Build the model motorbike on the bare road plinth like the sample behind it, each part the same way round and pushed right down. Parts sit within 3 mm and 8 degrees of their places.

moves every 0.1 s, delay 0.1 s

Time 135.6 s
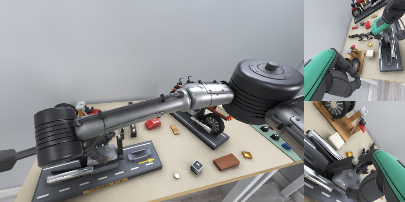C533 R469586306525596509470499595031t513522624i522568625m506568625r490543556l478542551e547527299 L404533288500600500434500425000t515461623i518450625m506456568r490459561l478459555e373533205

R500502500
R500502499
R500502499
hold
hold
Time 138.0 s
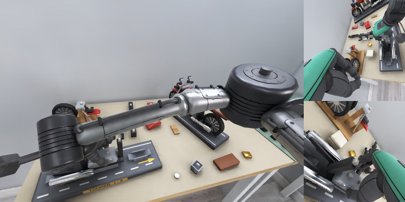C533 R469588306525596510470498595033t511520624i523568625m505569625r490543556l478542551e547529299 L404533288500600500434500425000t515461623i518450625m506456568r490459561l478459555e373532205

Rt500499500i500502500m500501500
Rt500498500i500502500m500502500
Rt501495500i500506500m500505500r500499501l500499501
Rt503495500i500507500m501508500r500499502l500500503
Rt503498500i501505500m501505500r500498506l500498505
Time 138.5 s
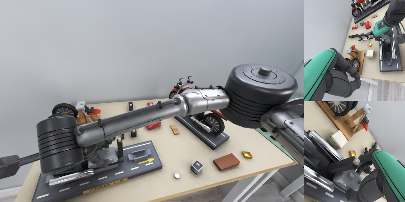C533 R469589306525596510470498595045t512515624i523575625m505575625r490542557l478541552e547529299 L404532288500600500434500425000t515461623i518450625m506456568r490459561l478459555e373533205

Rt503500500m501502500r500499504l500499503
R500498500t502502500m501499500r500497504l501498504
R500488500r500499505
R500475500l501499503
R502461500r500501503
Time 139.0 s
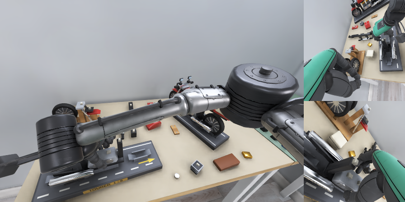C533 R469585306525596510470498595046t515516624i524577625m506577625r490540564l479539558e547527299 L404533288500600500434500425000t515461623i518450625m506456568r490459561l478459555e373532205

R505452500500498500500e511479497
R514453500499490501500l500500501e528478496
R524461500498482502500
R533473500498477503500
R539485500498475503500
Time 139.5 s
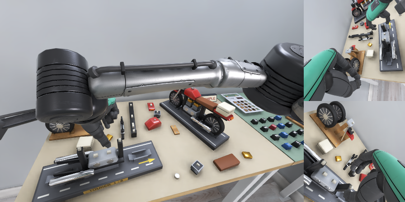C533 R478563306519597513449499586045t515516624i524577625m506577625r490540566l479539560e566520297 L404533288500600500434500425000t515461623i518450625m506456568r490459561l478459555e373533205

R540493501497474503500
R540497501497474502500
R539499501497473502500
R538500501496473502500
R538500502496473502500
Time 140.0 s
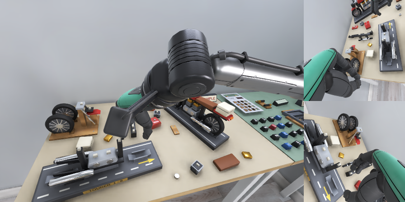C533 R499561306508599514414500551045t515516624i524577625m506577625r490540566l479539560e600530283 L404533288500600500434500425000t515461623i518450625m506456568r490459561l478459555e373533205

R537500502496472501500
R537500502496472501500
R536500502496472500500
R537500502496472500500
R537501502496472499500
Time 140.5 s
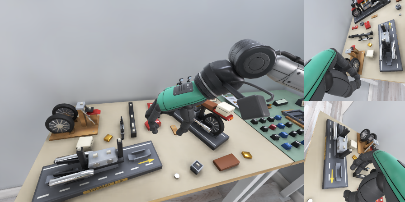C533 R516561307500599511400500506045t515516624i524577625m506577625r490540566l479539560e614535268 L404533288500600500434500425000t515461623i518450625m506456568r490459561l478459555e373533205

R538503502495473498500
R538505502495473498500
R536512502496473498500
R533521502496474498500e500501501
R526532501496476497500
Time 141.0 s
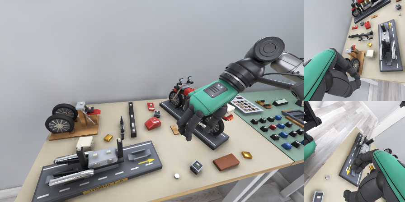C533 R537566307498600502412499453045t515516624i524577625m506577625r490540566l479539560e616537265 L404532288500600500434500425000t515461623i518450625m506456568r490459561l478459555e373533205

R518540501497478497500
R509545501498486498500
R503546500
R500538499
R500528499
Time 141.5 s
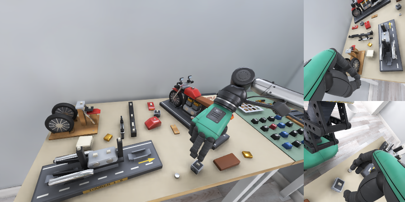C533 R542587307500600499424499436045t515516624i524577625m506577625r490540566l479539560e615541266 L404532288500600500434500425000t515461623i518450625m506456568r490459561l478459555e373532205

R500515500
hold
hold
hold
hold
R500509500501499500500
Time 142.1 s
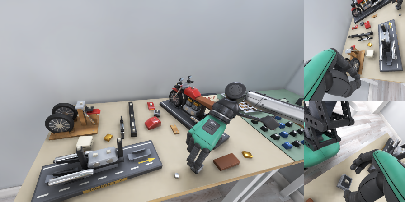C533 R542592307500600499424500436045t515516624i524577625m506577625r490540566l479539560e615542266 L404532288500600500434500425000t515461623i518450625m506456568r490459561l478459555e373532205

R499518500
R499520499
R500516500
R500509500
hold
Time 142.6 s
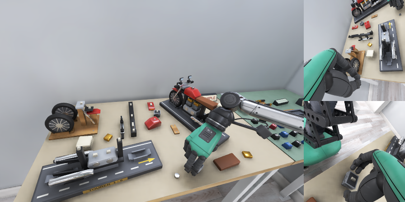C533 R542600307500600500424500435045t515516624i524577625m506577625r490540566l479539560e615543266 L404532288500600500434500425000t515461623i518450625m506456568r490459561l478459555e373532205

hold
Rt500503500i500497500m500497500
Rt500505500i500495500m500495500
Ri500495500m500495500
Rt500504500i500495500m500495500
Rt500504500i500495500m500495500
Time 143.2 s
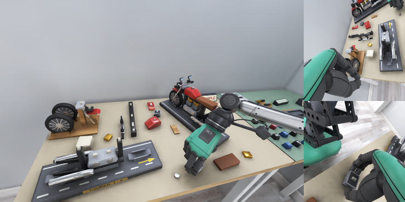C533 R542600307500600500424500435034t515521624i524571625m506570625r490540566l479539560e615543266 L404532288500600500434500425000t515461623i518450625m506456568r490459561l478459555e373532205

Rt500504500i500495500m500495500
Rt500504500i500495500m500495500
Rt500504500i500495500m500495500
Rt500499500i500495500m500499500
Rt500507498i500498499m500497498l500500499
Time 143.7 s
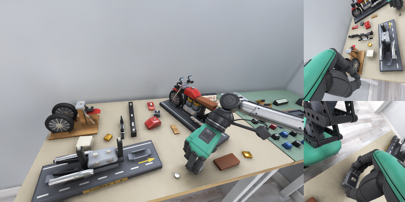C533 R542600307500600500424500435027t515523625i524564626m506565626r490540566l479539560e615543266 L404532288500600500434500425000t515461623i518450625m506456568r490459561l478459555e373532205

Rt501516496i499495498m500494497r500500497l501500497
Rt502522494i499493498m500492497
Ri499491498m500491497r500500497l501501497
Ri499490497m499490496r500500497l501501497
R500499500i498490497r500500497
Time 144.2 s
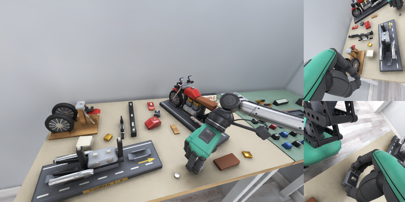C533 R542600307500600500424500435024t515526624i524565625m507565625r490540562l479540556e615543266 L404532288500600500434500425000t515461623i518450625m506456568r490459561l478459555e373532205

R500494500r500500497l500500498
R500487500
R500483499r500501497l500500498
R500482499
R500488500
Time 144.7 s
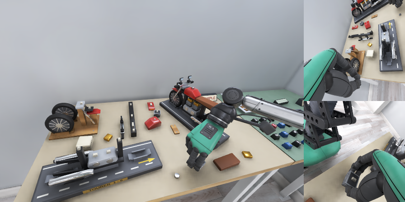C533 R542593307500600500424500435024t515526624i523565625m506565625r491541558l479540553e615542266 L404532288500600500434500425000t515461623i518450625m506456568r490459561l478459555e373532205

Rm500491497r499501498l500501499
hold
hold
R500488500r500502499l500501499
R500475500
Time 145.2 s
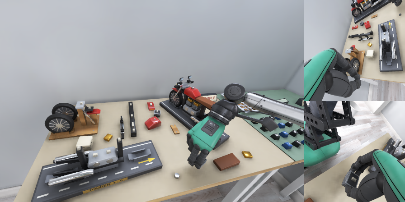C533 R542591307500600500424500435024t515526624i523565625m506565625r490542556l478541551e615542266 L404532288500600500434500425000t515461623i518450625m506456568r490459561l478459555e373532205

R500461499e499490502
R499452499e498488503
R494448499500506500500
R488452499500514500500
R478462499500520500500
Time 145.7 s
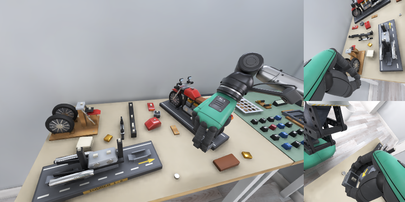C533 R539565307500600501416501446024t515526624i523565625m506565625r490543556l478542551e614537267 L404533288500600500434500425000t515461623i518450625m506456568r490459561l478459555e373533205

R468472499500524500500
R462483498500526500500
R461492498500527500500
R461497498500528501500e494494507
R461499498500529501500e492493509
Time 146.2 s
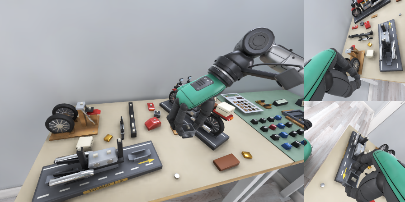C533 R520559306501600500401501488024t515526624i523565625m506565625r490543556l478542551e612535271 L404533288500600500434500425000t515461623i518450625m506456568r490459561l478459555e373533205

R461500498500529501500e491493511
R462501498501529501500
R462501498501529500500
R462500498500529500500
R461500498501529501500
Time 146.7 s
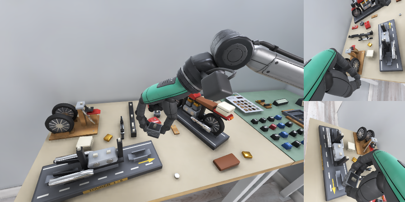C533 R500559305501600500409502541024t515526624i523565625m506565625r490543556l478542551e602530280 L404532288500600500434500425000t515461623i518450625m506456568r490459561l478459555e373532205

R460500498501529501500
R460501498501528500500e456479525
R459501499501528500500
R458502498501527501500
R458505497500526501500
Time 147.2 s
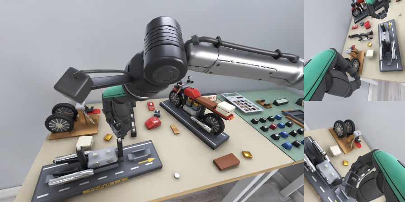C533 R478559305501600501441500581024t515526624i523565625m506565625r490543556l478542551e578520293 L404532288500600500434500425000t515461623i518450625m506456568r490459561l478459555e373532205

R463512498500522500500
R470519499501517500500
R482523499501510500500e474502504
R493522499e489504502
R499513499
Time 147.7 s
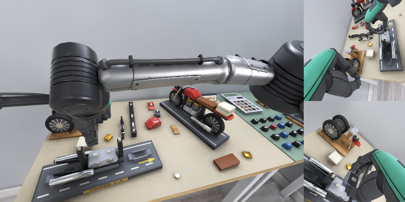C533 R465569304501600501464499593024t515526624i523565625m506565625r490543556l478542551e558519297 L404533288500600500434500425000t515461623i518450625m506456568r490459561l478459555e373533205

hold
R500500500
hold
R500501500
R501508500500500501500
R501515499
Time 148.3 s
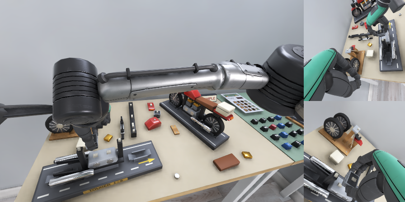C533 R465572305500600501464499593024t515526624i523565625m506565625r490543556l478542551e558520298 L404533288500600500434500425000t515461623i518450625m506456568r490459561l478459555e373533205

R500517499500500501500
R500514500
R500508500
hold
hold
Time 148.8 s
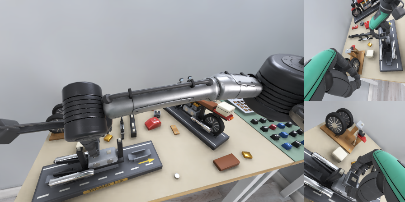C533 R465578304499600501464498593024t515526624i523565625m506565625r490543556l478542551e558524298 L404533288500600500434500425000t515461623i518450625m506456568r490459561l478459555e373533205

hold
R501500499
R501501499t500519495
R501503499
R500503500
R500503500
R500503500
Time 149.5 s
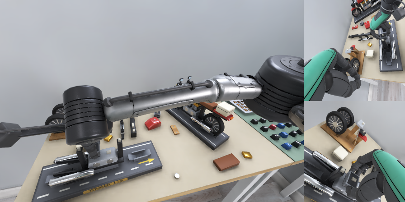C533 R465579304499600501464498593024t514526624i523565625m506565625r490543556l478542551e558524299 L404533288500600500434500425000t515461623i518450625m506456568r490459561l478459555e373533205

R500503500
R500503500
hold
Rt503519494
hold
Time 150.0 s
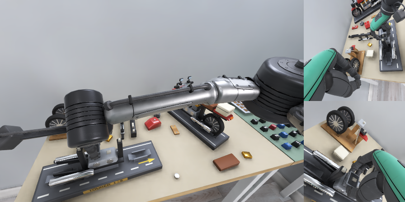C533 R465580304499600502464498593024t514526624i523565625m506565625r490543556l478542551e558525299 L404533288500600500434500425000t515461623i518450625m506456568r490459561l478459555e373533205

hold
R500503499t503528490i499485495m499486494
R501506499t504534487i498483494m499483493
R501507500t504535486i498482493m499482492
R501508500
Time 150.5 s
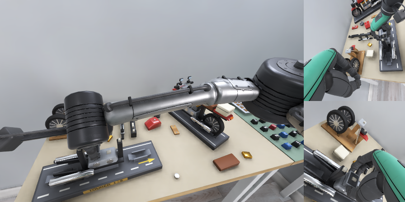C533 R465581304499600502464498593023t515527624i524564625m505564625r490543556l478542551e558525299 L404533288500600500434500425000t515461623i518450625m506456568r490459561l478459555e373533205

R500509500
R500509500
R501510500
R501511500
R501512500
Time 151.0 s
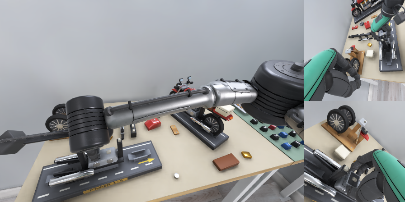C533 R464582305499600502464498593022t514527624i525564625m505564625r490543556l478542551e558526300 L404533288500600500434500425000t515461623i518450625m506456568r490459561l478459555e373533206

R501512500
R501512500
R501513500
hold
hold
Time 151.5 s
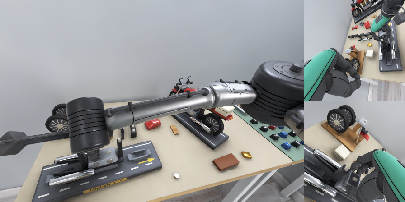C533 R464583305498600502464497593022t514526624i525564625m505564624r490543556l478542551e558527300 L404533288500600500434500425000t515461623i518450625m506456568r490459561l478459555e373533206

hold
R501506500
R501501500500500500500t503528490i497487496m501487495
R501501500t501510498i499496499m500495499
Rt500499500i500501500m499500500
Rt500499500m499501500
